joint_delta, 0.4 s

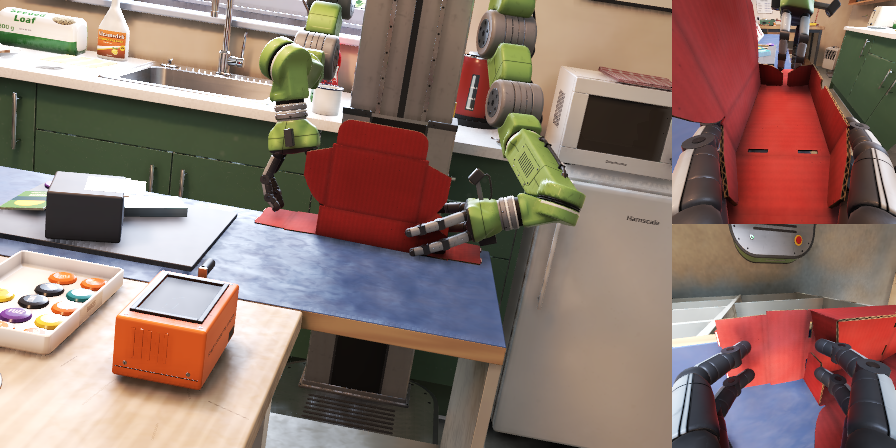R joints 2 -34 64 69 159 111 54, 440 -141 40, 12 26 -96, -1 96 26, 71, tips 18 -44 147, 18 43 147, -18 44 147, -18 -44 147. L joints 17 -1 31 43 106 -124 20, 454 81 26, -2 -93 -37, -100 2 -1, 126, tips 19 73 148, 18 -73 148, -18 -68 149, -18 67 149. Torso joints 814. Base. Camera 1889 56 452, -95 -8 -29, -13 98 14

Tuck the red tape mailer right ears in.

R499501498500507499500503t500500500i500503500m500500500r500500500 L499502499498499500503489t500497502i500502500m500501500r500496501 B500500500
